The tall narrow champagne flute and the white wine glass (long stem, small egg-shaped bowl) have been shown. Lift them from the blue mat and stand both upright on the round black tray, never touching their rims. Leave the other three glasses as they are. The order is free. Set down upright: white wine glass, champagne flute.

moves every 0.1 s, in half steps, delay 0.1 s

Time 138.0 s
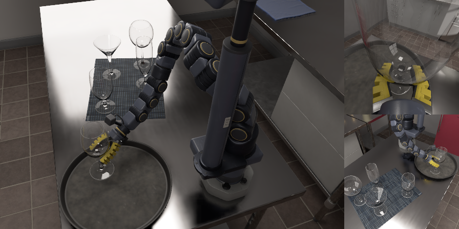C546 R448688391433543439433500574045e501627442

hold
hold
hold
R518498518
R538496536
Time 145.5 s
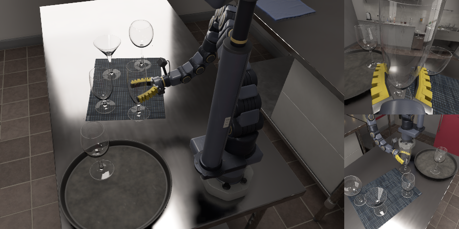C546 R475669441409514460460500592057e540618466

R500502390500472500500
R504504393500472500500
R504508391500472500500
R504510391500474500500
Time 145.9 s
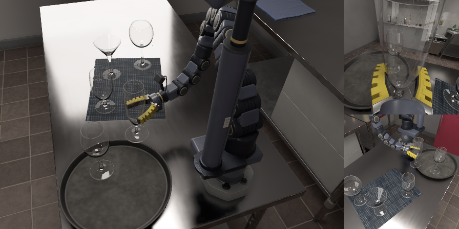C546 R475670417420514442441500581057e532620462

R506516400500474500500
R507520410500474500500
R506524435500480500500
R503524461500486500500
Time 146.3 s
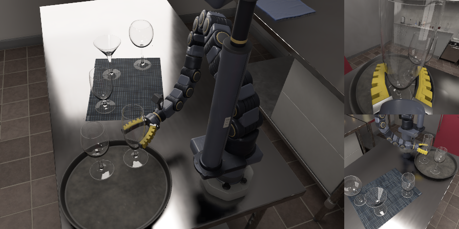C546 R476673394433514427427500568057e523627457

R501516482
R502506494
hold
hold
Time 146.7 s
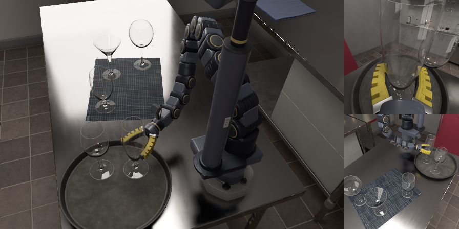C546 R477677389437514423423500563057e518632455

R500508500e490506499
R500518500
R500520500
R499514502
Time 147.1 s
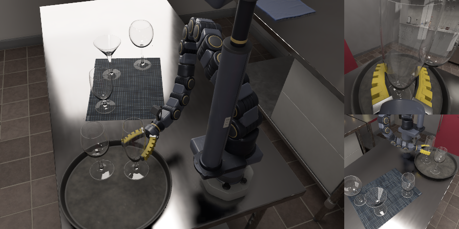C546 R477678389437514423422500563057e517633455

R499510502
R500508500
hold
hold
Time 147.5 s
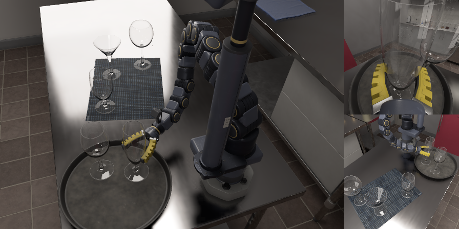C546 R477682389437514423423500563057e517636455

hold
R499502502
R499504502
R500504500
hold
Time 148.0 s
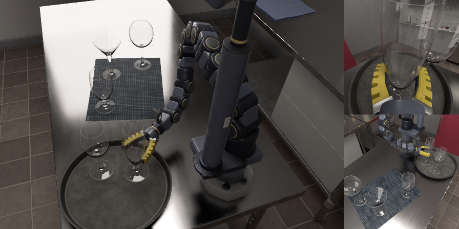C546 R477682389437514423423500563057e516636455

hold
R500502500500500500512
hold
hold
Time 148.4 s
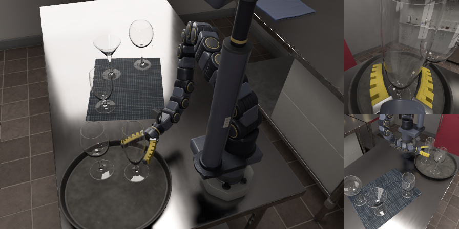C546 R477682389437514423423500563071e516636455

hold
R506500508
R519500522
R532494540
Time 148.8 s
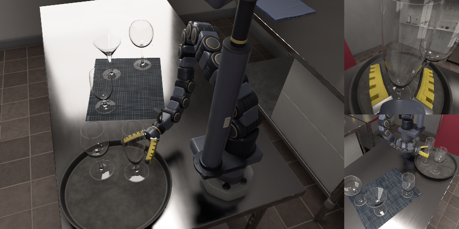C546 R478682390437514423423500563072e517636456

R546486557
R552476565
R552466565
R543462552
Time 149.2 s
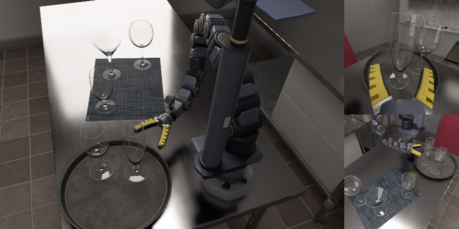C546 R488678403437514423423500563072e526630462

R529468535
R515476519
R507490506
hold
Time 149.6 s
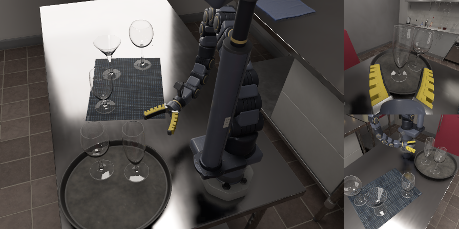C546 R494672410437514423423500563072e533620464

hold
hold
hold
hold
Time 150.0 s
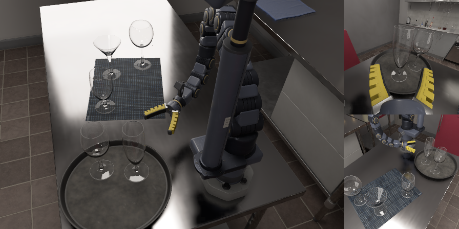C546 R494672410437514423422500563072e533620464

hold
hold
hold
hold
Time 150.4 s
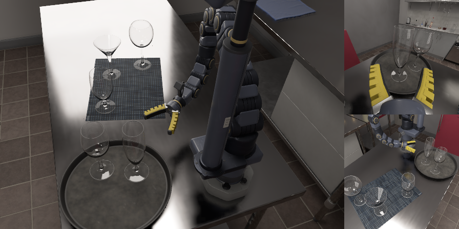C546 R494672410437514423422500563072e533620464

done
